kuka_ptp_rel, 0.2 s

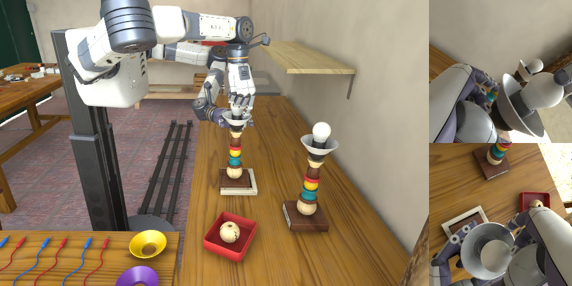R joints 119 40 -112 99 104 -86 109, 526 -167 304, -28 40 -87, 52 -70 -49, 55, tips 15 -1 125, 15 94 125, 7 43 74, -10 40 66, -21 39 59. L joints 81 14 -118 106 -32 -62 -151, 526 -161 233, 24 -97 0, -97 -24 1, 55, tips 15 1 124, 15 -95 126, 7 -43 74, -10 -40 65, -21 -39 59. Torso joints 743. Base. Camera 576 -1014 588, -13 89 -45, 99 15 1

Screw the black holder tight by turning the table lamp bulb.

R: PTP_REL {A1 1.66, A2 -0.24, A3 1.42, A4 -1.45, A5 1.65, A6 -2.64, A7 -1.03}
R: GRIP(55.3)
R: SET_little({little_x -0.5, little_y -0.2, little_z 1.2})
L: PTP_REL {A1 0.31, A2 1.31, A3 -0.48, A4 0.76, A5 -1.73, A6 0.94, A7 0.62}
L: GRIP(55.4)
